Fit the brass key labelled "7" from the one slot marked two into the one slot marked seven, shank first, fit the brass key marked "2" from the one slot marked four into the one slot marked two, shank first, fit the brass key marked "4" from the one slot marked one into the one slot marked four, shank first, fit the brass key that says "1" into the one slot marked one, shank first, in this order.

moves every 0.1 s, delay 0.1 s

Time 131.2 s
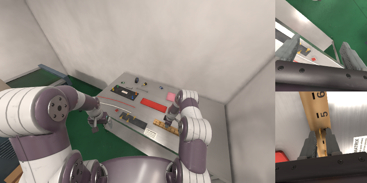C544 R565713358500600500451500413024e559591332 L443649324500600500400500498094e448539279

R497481499500501500500
R488475501500505500500
R476476501500511500503
R461485504500518501500
R450495505500523501500
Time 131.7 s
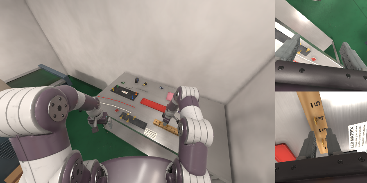C544 R555703359500600500438500421027e552582330 L443649324500600500400500498094e447539279

R445501506500525501500
R444501506500526501504
R444501505500526501500
R444501505500526501500
R444501505500526501500
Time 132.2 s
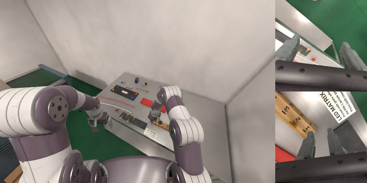C544 R527703362501600500409501457031e532584330 L443649324500600500400500498094e448539279

R445501505500526502504
R445501505500526502500
R445501506500526501500
R444501506500526501500
R444501506500526502504
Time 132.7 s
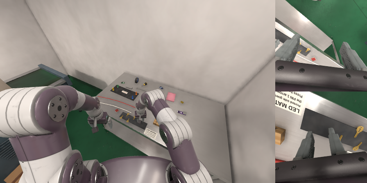C544 R499704366501600500400501503035e515590328 L443649324500600500400500498094e448539279

R445502505501526502500
R448506505501525501500
R454517506504522500500
R464526505506517499500
R479529503506510498500
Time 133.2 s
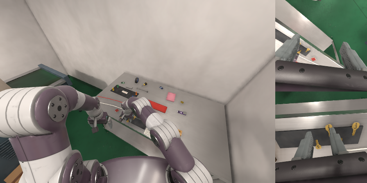C544 R474711369503600504410501543039e501605326 L444649324500600500400500498094e448539279

R492524502506505499500
R499514501
hold
hold
R501499499
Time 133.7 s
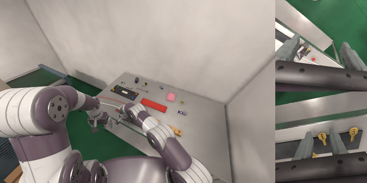C544 R472717370504600509412500547039e498611325 L443649324501600500400501498094e448539279

hold
R501499499500500500496
R501500500
R502502501500500500495
R502504502
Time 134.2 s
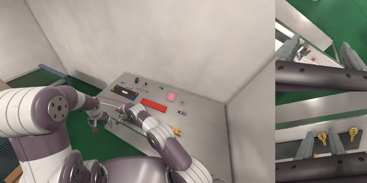C544 R472718370504600509412500547030e499612325 L444649324501600500400501498094e448539279

R502505502
R501504501
R501504500
R501505499
R501505499
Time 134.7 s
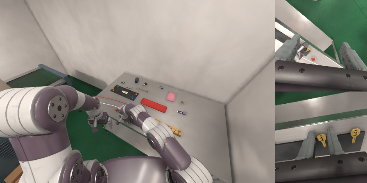C544 R472721371505600508412500547030e499615325 L443649324501600500400501498094e448539279

R501504499
R501503499
R501503500
R501502500
R501502499
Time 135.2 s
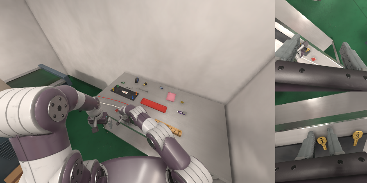C544 R472723371504600509412500547030e499618325 L443649324501600500400501498094e448539279

R501499499
hold
hold
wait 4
R501499499500501500470
hold
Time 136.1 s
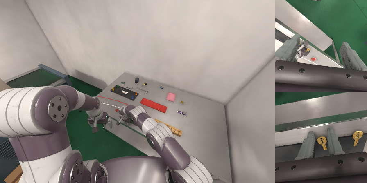C544 R473723371505600508412500548020e499617325 L443649324501600500400501498094e448539279

hold
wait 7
R501493498
R501486498
R501476498496499502500
R499470499493499505500
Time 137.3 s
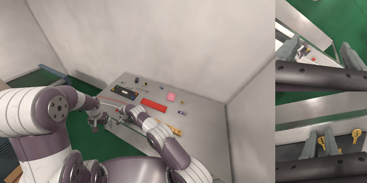C544 R473718371504600507412500547020e500612326 L444649324501600500400501498094e448539279

R492470512503500511500
R486473528517501516500
R483475537527501519500
R481475539531501520500
R483476537532501521500
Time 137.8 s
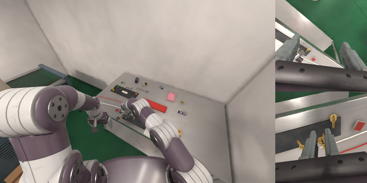C544 R466706383481593530416469543020e503600325 L443649324501600500400501498094e448539279

R486477534532500519500
R495479527532495511500
R505481518531490500500
R514485509527487488500
R520488502523486478500
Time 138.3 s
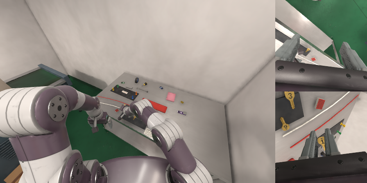C544 R463696397461561569421439508020e506602324 L443649324501600500400501498094e448539279

R525492499521486473500
R527493498519488471500
R529495498518490469500
R530495498517491468500
R531497497515491467500
